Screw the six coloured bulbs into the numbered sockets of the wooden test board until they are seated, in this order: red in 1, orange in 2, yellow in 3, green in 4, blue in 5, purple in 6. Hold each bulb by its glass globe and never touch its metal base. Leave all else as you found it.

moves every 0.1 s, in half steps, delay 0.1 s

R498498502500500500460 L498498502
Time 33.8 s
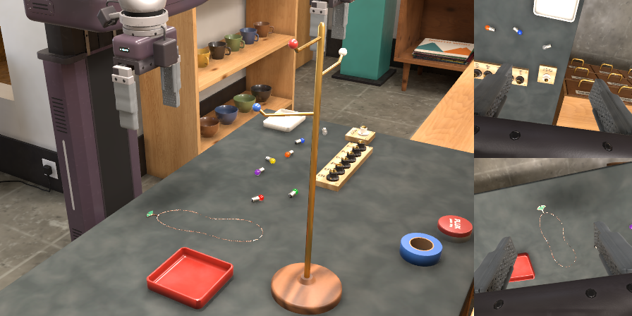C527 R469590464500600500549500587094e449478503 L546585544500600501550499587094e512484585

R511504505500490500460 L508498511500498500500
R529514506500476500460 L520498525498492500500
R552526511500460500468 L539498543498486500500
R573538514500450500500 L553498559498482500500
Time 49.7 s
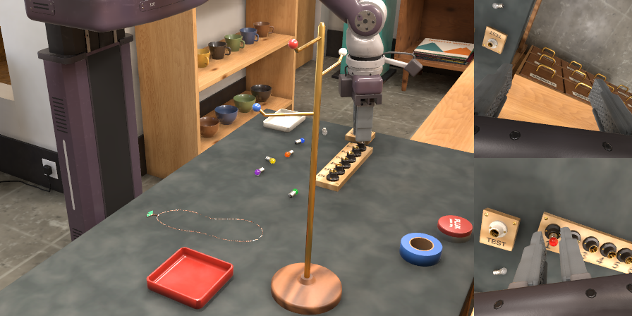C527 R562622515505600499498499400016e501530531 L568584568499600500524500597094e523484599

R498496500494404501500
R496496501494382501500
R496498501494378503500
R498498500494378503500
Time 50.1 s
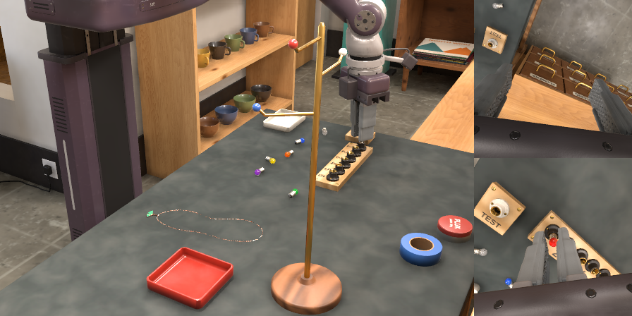C527 R562622515505600498551496414015e501529531 L568584568499600500524500597094e523484599

R498498500494380501500
R498498500494380501500
R496498501494378503500
R496498501494376503500
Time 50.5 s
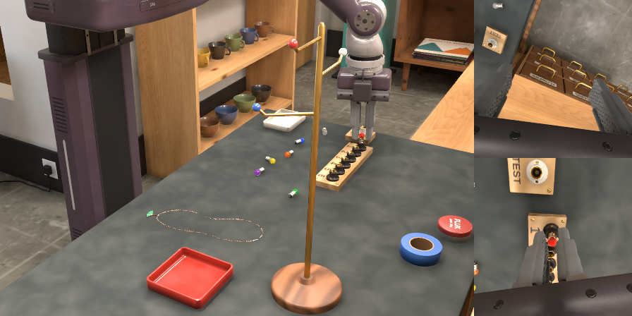C527 R563622515506600498599494486015e501529531 L568584568499600500524500597094e523484599

R498498500494380501500
R498498500494380501500
R496498503494378503500
R496498501494378503500
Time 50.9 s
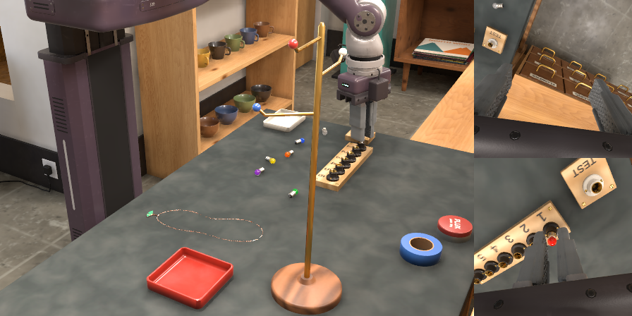C527 R563622515506600499573497569015e501529531 L568584568499600500524500597094e523484599

R496498501494378503500
R498498500492380501500
R498498502494380501500
R496496501494378503500
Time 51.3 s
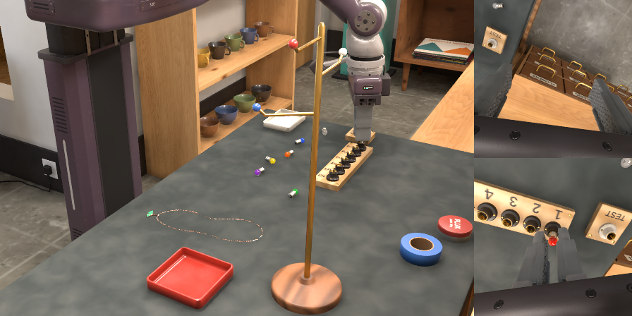C527 R563622515505600498481503598015e501530531 L568584568499600500524500597094e523484599

R496498501494378503500
R498498500494378501500
R498498500494378501500
R498498500492378501500
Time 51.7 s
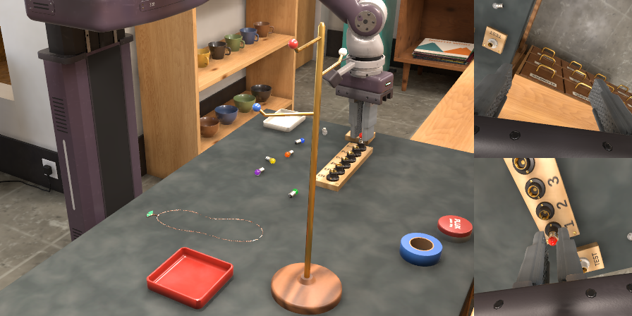C527 R562622515505600499417505556015e501530531 L568584568499600500524500597094e523484599

R496498501494378501500
R496498501494378501500
R498498500494380501500
R498498502494380501500
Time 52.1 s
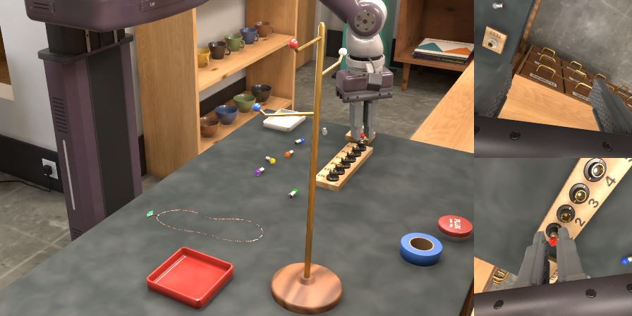C527 R562622515505600499409504459015e501530531 L568584568499600500524500597094e523484599

R498498500494386501500
R498496500496428501500
R496498501498474500500
hold
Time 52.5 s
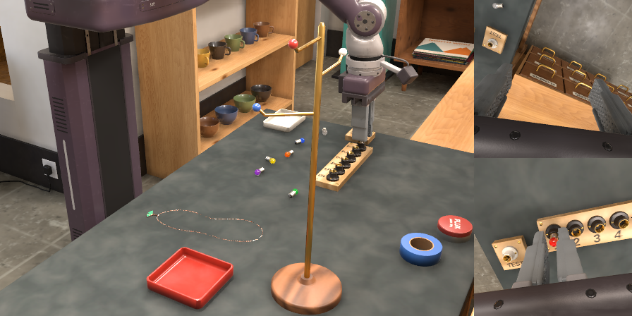C527 R563622515505600499452501412015e501530531 L568584568499600500524500597094e523484599

R498498500500500500500
hold
hold
R494498501
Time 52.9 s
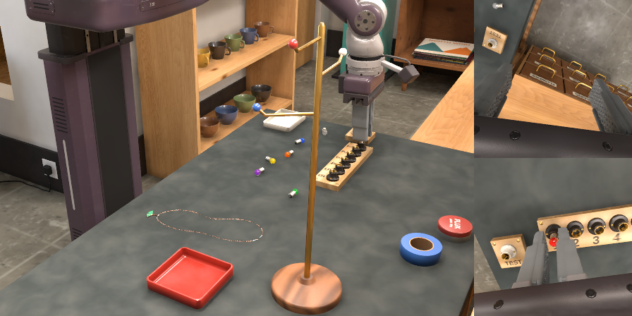C527 R563622515505600498453501412015e501530531 L568584568499600500524500597094e523484599

R494496501500500500497
R494496501500500500496
R496498501500500500497
hold
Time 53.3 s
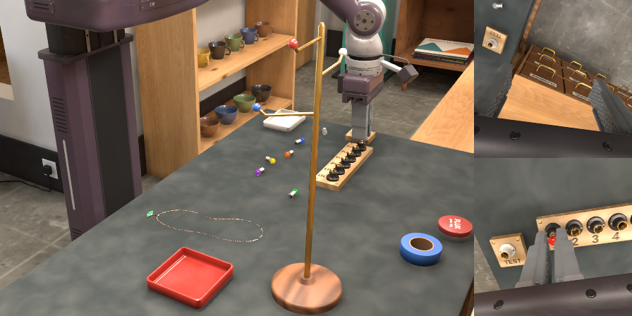C527 R562622515505600498453501412011e501529531 L568584568499600500524500597094e523484599

R498498500500508500500
R498498500502550500500
R498500500504596499500
R498500500506618497500
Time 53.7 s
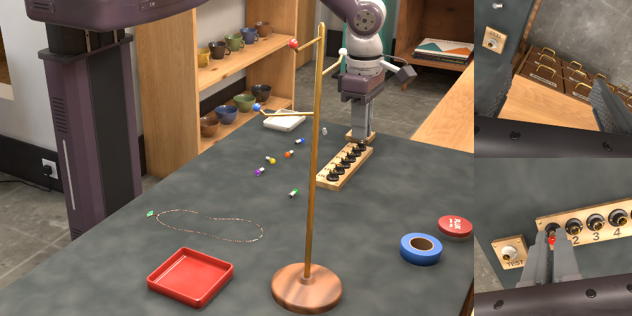C527 R562622515505600498433502426010e501530531 L568584568499600500524500597094e523484599

R496498501506622497500
R496498501506622497500
R496498501506622499500
R496498501506620499500
